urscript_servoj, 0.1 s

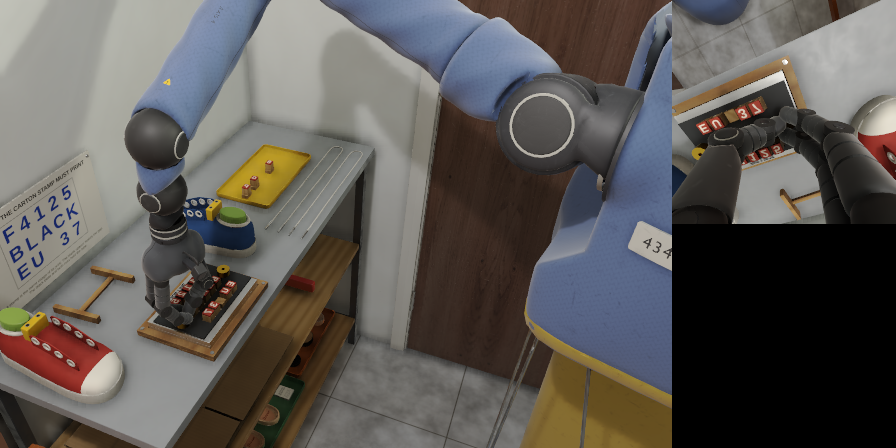R joints 19 111 -45 120 -59 4 120, 404 -713 885, 0 -1 -100, 99 -17 0, 0, tips 0 -9 176, 15 3 176, -15 4 176. Torso joints 686. Base. Camera 856 -39 1670, -64 -47 -60, -61 80 2
servoj([0.3302, 1.9301, -0.7937, 2.0945, -1.0264, 0.0732, 2.0936])
rq_move(255)
set_thumb([0.000, -0.009, 0.176])
set_index([0.015, 0.003, 0.176])
set_middle([-0.015, 0.004, 0.176])
set_torso([0.686])
set_base([0.000, 0.000, 0.0000])

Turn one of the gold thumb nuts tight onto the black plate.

servoj([0.3334, 1.9399, -0.7883, 2.0988, -1.0308, 0.0838, 2.0779])
set_thumb([0.000, -0.006, 0.175])
set_index([0.015, 0.005, 0.177])
set_middle([-0.015, 0.005, 0.177])
set_base([0.000, 0.000, 0.0002])
